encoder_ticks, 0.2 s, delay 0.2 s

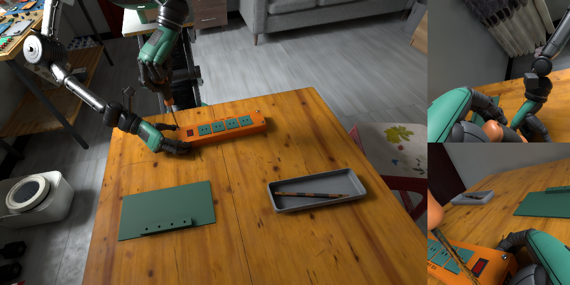R joints 40 35 -66 85 103 -19 4, 475 31 705, -24 80 -55, 96 28 -1, 68, tips 15 7 125, 24 91 125, 6 90 125, -10 43 56, -22 42 51. L joints 118 44 -117 121 75 -37 29, 447 21 900, 3 0 -100, -57 82 -1, 24, tips 16 -28 124, 23 -65 125, 6 -67 126, -10 -43 56, -21 -38 54. Torso joints 218. Base. Camera 969 127 1237, -64 1 -77, 13 99 -10
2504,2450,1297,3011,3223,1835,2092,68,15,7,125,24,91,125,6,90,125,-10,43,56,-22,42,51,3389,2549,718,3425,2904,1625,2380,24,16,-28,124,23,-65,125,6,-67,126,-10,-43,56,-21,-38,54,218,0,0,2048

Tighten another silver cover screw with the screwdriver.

2506,2451,1296,3013,3223,1833,2093,54,17,36,121,23,76,125,6,75,123,-10,43,56,-21,42,51,3324,2439,808,3465,2652,1237,3042,9,17,-54,115,22,-54,121,6,-52,120,-11,-43,55,-20,-38,54,217,0,0,2048
